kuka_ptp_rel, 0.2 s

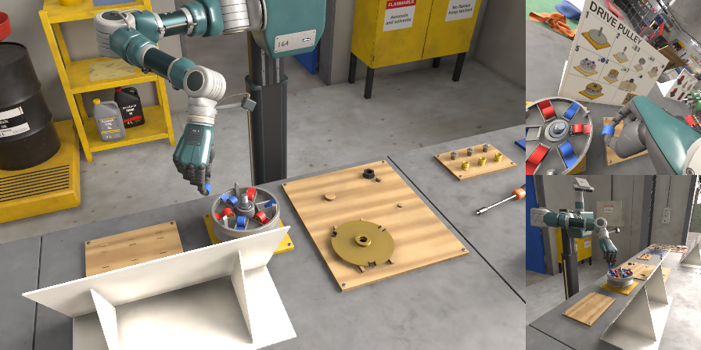R joints 112 75 -117 108 -122 70 -107, 537 -397 1021, -1 -1 -100, 83 -56 0, 4, tips 15 33 124, 16 59 125, 7 45 63, -10 42 56, -22 41 51. Torso joints 724. Base. Camera 1333 -544 1670, -74 27 -62, 36 93 -3

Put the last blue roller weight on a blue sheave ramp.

PTP_REL {A1 0.48, A2 -3.21, A3 -1.01, A4 1.91, A5 2.15, A6 -5.91, A7 -6.20}
GRIP(0.0)
SET_torso({t1 -1.1})
